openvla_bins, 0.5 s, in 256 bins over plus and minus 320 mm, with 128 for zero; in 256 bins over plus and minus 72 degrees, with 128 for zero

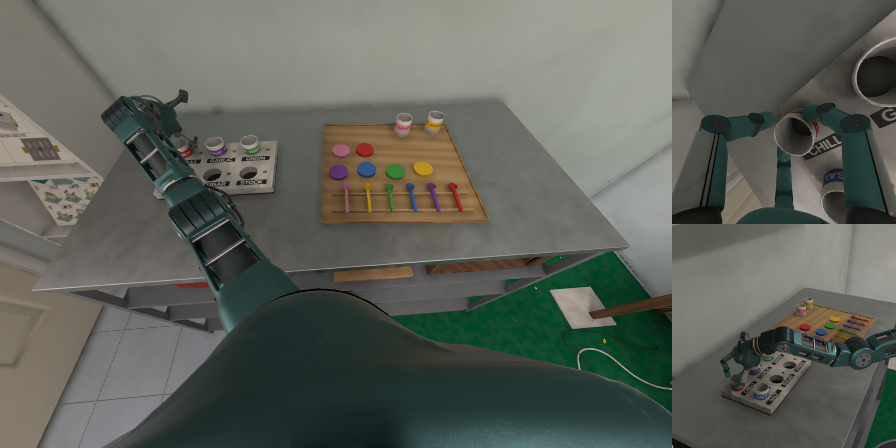R -470 -248 670, -19 11 98, 31 95 -4, 43, tips 0 -21 148, 29 16 152, -31 18 152. Base. Camera 496, 0 -54 -84

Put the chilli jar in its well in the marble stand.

128 128 128 128 128 128 117 128 119 130 139 134 131 118 134 131 128 128 128
